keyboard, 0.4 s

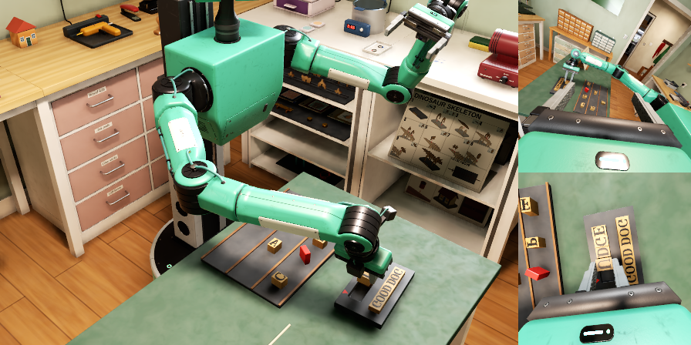R 239 899 872, 20 93 32, 82 1 -57, 29. L 374 534 1306, -64 22 -74, -76 -25 60, 110. Base. Camera 959, 0 58 81, 100 0 0

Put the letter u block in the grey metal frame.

R> a1 f16 x10
